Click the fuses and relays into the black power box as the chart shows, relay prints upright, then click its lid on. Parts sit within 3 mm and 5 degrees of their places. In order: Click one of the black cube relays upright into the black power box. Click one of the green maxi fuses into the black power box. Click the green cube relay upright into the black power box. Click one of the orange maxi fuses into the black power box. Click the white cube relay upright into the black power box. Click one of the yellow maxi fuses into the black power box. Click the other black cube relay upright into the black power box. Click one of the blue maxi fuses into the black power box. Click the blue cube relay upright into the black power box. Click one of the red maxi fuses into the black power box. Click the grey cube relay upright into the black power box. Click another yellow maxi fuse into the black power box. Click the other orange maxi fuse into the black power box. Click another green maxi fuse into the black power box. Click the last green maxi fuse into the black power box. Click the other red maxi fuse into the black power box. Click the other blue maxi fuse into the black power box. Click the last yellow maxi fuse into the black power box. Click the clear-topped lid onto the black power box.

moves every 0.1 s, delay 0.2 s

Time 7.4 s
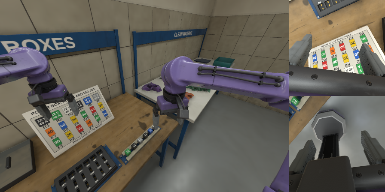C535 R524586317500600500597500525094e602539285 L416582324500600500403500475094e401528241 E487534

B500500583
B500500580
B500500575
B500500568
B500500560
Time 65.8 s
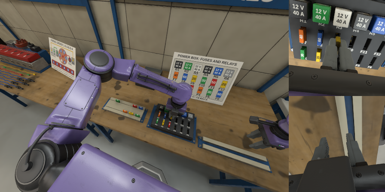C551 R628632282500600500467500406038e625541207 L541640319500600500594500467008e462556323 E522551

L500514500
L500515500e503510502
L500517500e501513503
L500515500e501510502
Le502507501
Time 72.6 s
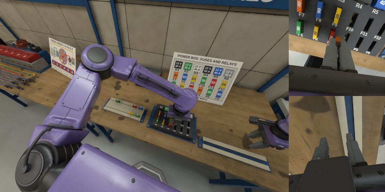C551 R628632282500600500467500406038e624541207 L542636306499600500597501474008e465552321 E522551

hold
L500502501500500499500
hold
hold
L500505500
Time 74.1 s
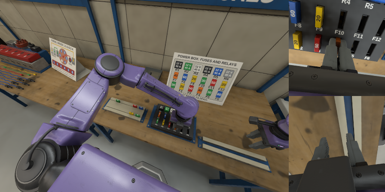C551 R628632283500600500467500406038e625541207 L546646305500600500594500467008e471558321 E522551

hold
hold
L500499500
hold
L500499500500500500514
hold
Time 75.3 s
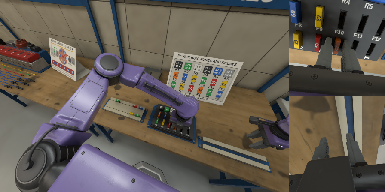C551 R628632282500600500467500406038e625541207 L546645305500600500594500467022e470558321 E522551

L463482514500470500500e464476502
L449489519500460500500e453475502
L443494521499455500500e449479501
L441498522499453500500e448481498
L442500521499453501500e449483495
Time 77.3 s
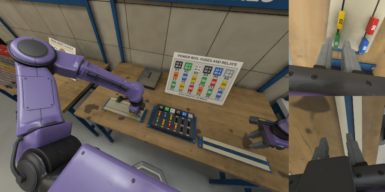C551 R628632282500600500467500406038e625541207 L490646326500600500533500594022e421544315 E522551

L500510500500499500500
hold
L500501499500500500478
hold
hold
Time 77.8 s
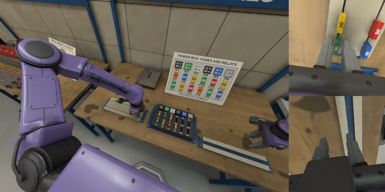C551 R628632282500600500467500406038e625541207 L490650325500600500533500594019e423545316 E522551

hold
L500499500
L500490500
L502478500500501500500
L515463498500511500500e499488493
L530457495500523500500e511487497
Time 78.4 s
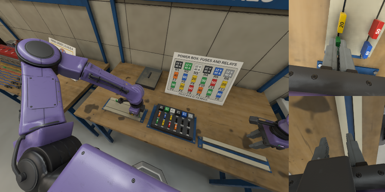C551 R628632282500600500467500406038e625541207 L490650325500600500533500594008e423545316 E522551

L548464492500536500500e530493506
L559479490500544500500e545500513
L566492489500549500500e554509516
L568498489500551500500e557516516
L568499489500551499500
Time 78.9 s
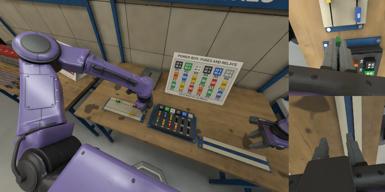C551 R628632282500600500467500406038e625541207 L503635324500600500564500577008e430541316 E522551

L567500489500551499500
L566501489500549498500
L563503489500547499500
L555507491500541499500e546527500
L545511493500534499500e538527499
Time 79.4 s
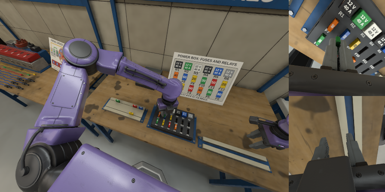C551 R628632282500600500467500406038e625541207 L532635319499600500599501513008e455548321 E522551

L529514496500522499500e524524500
L515514498500512499500e514516500
L505511500
hold
hold
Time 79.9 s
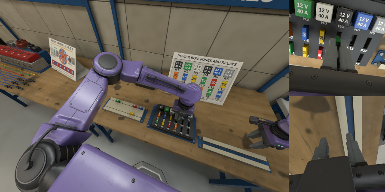C551 R628632282500600500467500406038e624541207 L549639316499600500595500468008e470558321 E522551

hold
L500505500
L500510499
L500514499
L500514499
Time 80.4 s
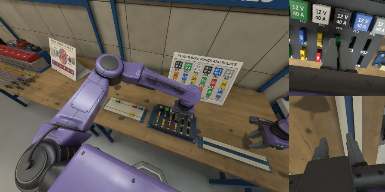C551 R628632282500600500467500406038e625541207 L550640317500600500594500467008e470559321 E522551

L500515500
L499517500
L499515500
L499512500500500500500
L500504500
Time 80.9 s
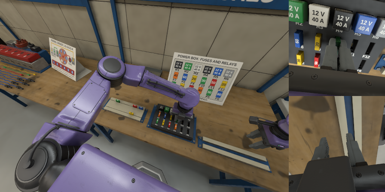C551 R628632283500600500467500406038e625541207 L550645317500600500594500467008e472561322 E522551

L500500500
L500499500
hold
hold
hold
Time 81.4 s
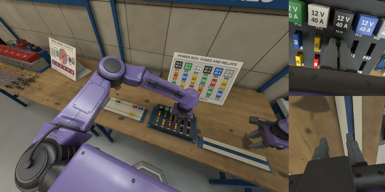C551 R628632282500600500467500406038e625541207 L550646316500600500594500467008e471561321 E522551

hold
L500499501
L500498501
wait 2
L500498501500500500514
hold
L499499500
hold
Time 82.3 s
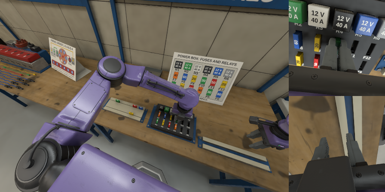C551 R628632282500600500467500406038e625541207 L550646316500600500594500467021e471561321 E522551

L499496500
L498487500500499500500
L485481506500493500500e483488503
L465480514500483500500e463482506
L444485523500474500500e446481508
L431492528500468500500e436482506
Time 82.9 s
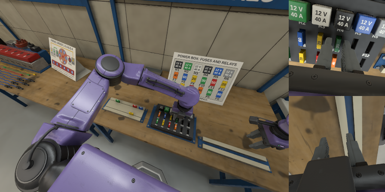C551 R628632282500600500467500406038e625541207 L549642317500600500595500469022e469559321 E522551

L425497529500466500500e432485502
L424500530499465501500e432488497
L425500530499465501500e432492492
L425500530499464501500e433496488
L424500530500464501500e433499483
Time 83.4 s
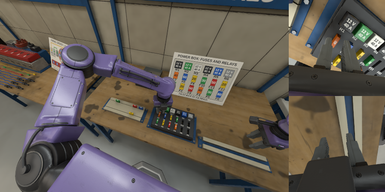C551 R628632282500600500467500406038e625541207 L522638328501600501599499512022e444551323 E522551

L424501530500464501500e437504480
L424501530500465501500
L424501530499465501500
L425501530499465501500
L425502529500465501500e451519470
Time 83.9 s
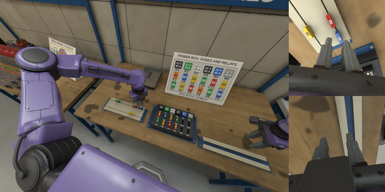C551 R628632282500600500467500406038e625541207 L490638340501600500580499560022e415552316 E522551

L431507527500468501500e459522473
L440515523500472501500e469523479
L457520517500480501500e483516488
L475521510500488502500e493511496
L489516504e499504500
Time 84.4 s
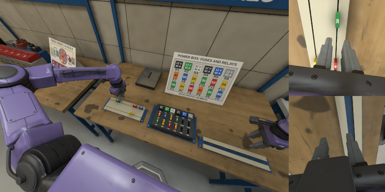C551 R628632282500600500467500406038e625541207 L460640352501600500543499590022e396559304 E522551

Le500503501
L499503500
L499501500500500500500
hold
hold
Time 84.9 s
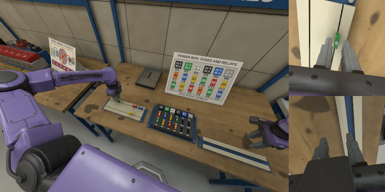C551 R628632282500600500467500406038e625541207 L453646354500600500533500594022e393562302 E522551

L500508500
L500514500
L500515500
L500510500
hold
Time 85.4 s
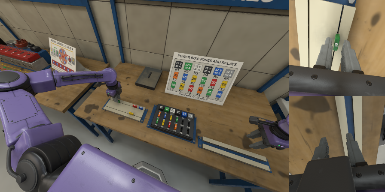C551 R628632282500600500467500406038e625541207 L453648354500600500533500594022e394563303 E522551

L500501499500500500478
hold
hold
L500500500
L500498500
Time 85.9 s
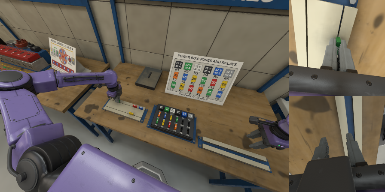C551 R628632282500600500467500406038e625541207 L453650354500600500533500594008e395563304 E522551

L500490500
L502479499500501500500
L513464493500506500500
L527456486500512500500
L546463476500520500500
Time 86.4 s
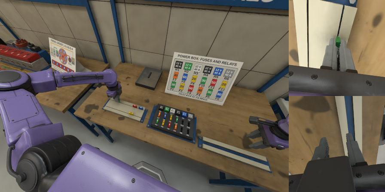C551 R628632282500600500467500406038e625541207 L453648354500600500533500594008e394563303 E522551

L561477468500527500500e529476519
L571491463500532500500e541477526
L574497461499533500500e547480528
L574500460499534499500
L574500460499533499500
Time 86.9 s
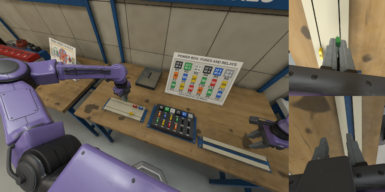C551 R628632282500600500467500406038e625541207 L472635345499600501559500581008e402554308 E522551

L575500460500534499500e563489523
L576500460500533499500e567494520
L576501460500534499500e568499516
L575501460499534499500e570504512
L575500460499534499500e571506506
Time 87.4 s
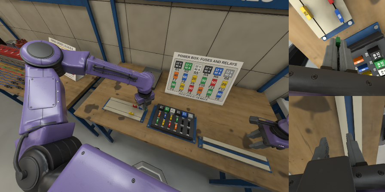C551 R628631282500600500467500406038e625540207 L504634328499600500590501543008e428547319 E522551

L575500460499533498500e571510501
L573501462500532498500e569513496
L569502464500530498500e564516492
L558506469500526499500e555519491
L546510476500521499500
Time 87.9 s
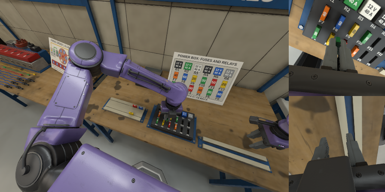C551 R628632282500600500467500406038e625541207 L536634312499600500600501495008e458549321 E522551

L529514485500513499500
R499500500 L515514493
L505510498
L501505500
hold
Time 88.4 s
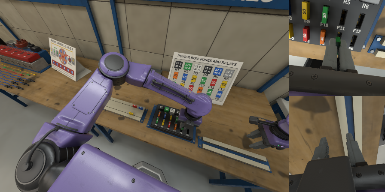C551 R628632282500600500467500406038e624541207 L554639303499600500595501467008e476556318 E522551

hold
hold
hold
L500506500500501500500
L500511500
L500515499
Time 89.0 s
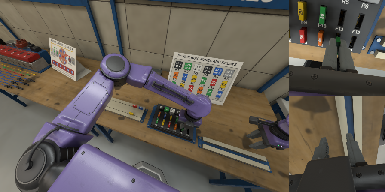C551 R628632282500600500467500406038e625541207 L554640303500600500595500467008e477557318 E522551

L500515499
L501515500
L500516500
L500514500
L500511500
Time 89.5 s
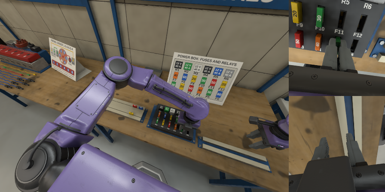C551 R628632283500600500467500406038e625541207 L555645303500600500594500467008e478559319 E522551

L500504500
L500499500
hold
hold
hold
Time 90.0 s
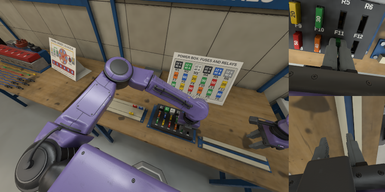C551 R628632282500600500467500406038e625541207 L555646302500600500594500467008e478560318 E522551

L500499500500500499514
hold
L499499500500500500500
hold
L499498501
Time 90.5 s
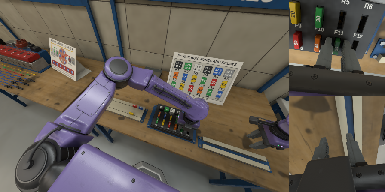C551 R628632282500600500467500406038e625541207 L554646302500600500594500467022e478560318 E522551

L498490501500499500500e497498501
L493482505500495500500
L475479515500484500500
L454482528500471500500
L437489538500460500500e440476511
L429495542500455500500e433480509
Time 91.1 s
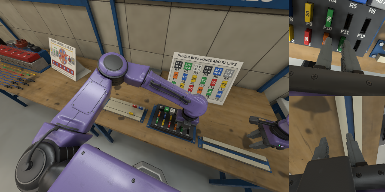C551 R628632282500600500467500406038e624541207 L550640305500600500597500476022e474556319 E522551

L427499543499453500500e432484504
L427500543499453501500e433486499
L428500543499452501500e435489494
L427500543500452501500e437493490
L427501543500453501500e439496487
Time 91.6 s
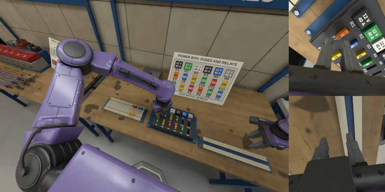C551 R628632282500600500467500406038e625541207 L520638323501600500591499541022e447548322 E522551

L428503542500454501500e443500485
L436509537500459501500e454504486
L447516531500466501500e466508490
L466520520500478501500
L482519511500488501500
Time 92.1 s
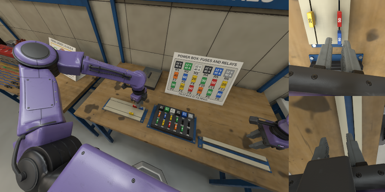C551 R628632282500600500467500406038e625541207 L491640340501600500547500588022e421546316 E522551

L493514504
hold
hold
hold
hold
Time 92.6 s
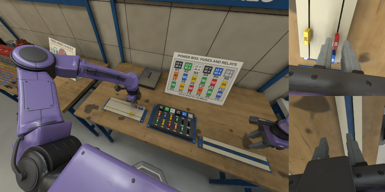C551 R628632282500600500467500406038e625541207 L484646344500600500533500594022e417549315 E522551

hold
L500508499
L501515499
L500516499
hold
L500504500
L500501499500500500478
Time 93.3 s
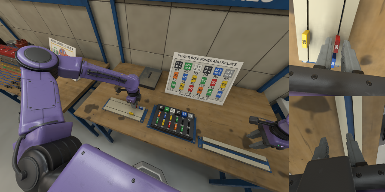C551 R628632282500600500467500406038e625541207 L485649343500600500533500594022e418550317 E522551

hold
hold
hold
L500498500
L500491500
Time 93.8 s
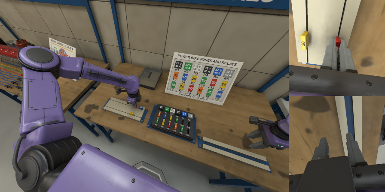C551 R628632282500600500467500406038e625541207 L484650343500600500533500594008e418551317 E522551

L502480499500501500500
L511466495500507500500e498488494
L524456490500515500500e505484495
L543462482500526500500e524486503
L559476476500536500500e542489510
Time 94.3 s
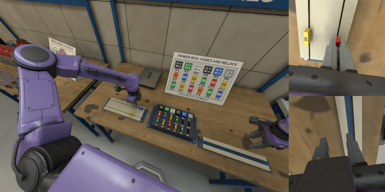C551 R628632282500600500467500406038e625541207 L485645343500600500535500594008e418548315 E522551

L570490471500543500500e555498516
L574497470500545500500e560503515
L575500469500546500500e562510513
L575500468499545499500e563513509
L575500468499546499500e564516505
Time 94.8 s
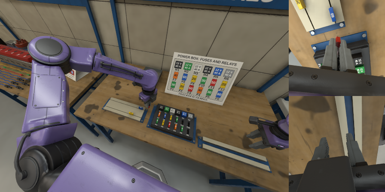C551 R628632282500600500467500406038e625541207 L509634333499600500576500565008e434545319 E522551

L574500468499545499500e563519501
L571502470500544499500e561522497
L566504472500541499500e557524493
L556508477500534498500
L543511482500526498500
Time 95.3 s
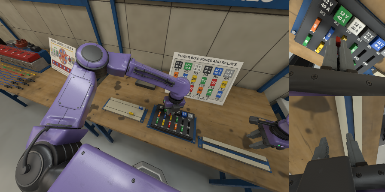C551 R628632282500600500467500406038e625541207 L540634321499600500600501504008e462551321 E522551

L527514489500516498500
L513514496501508499500
L504510500
hold
L500501501500500500500
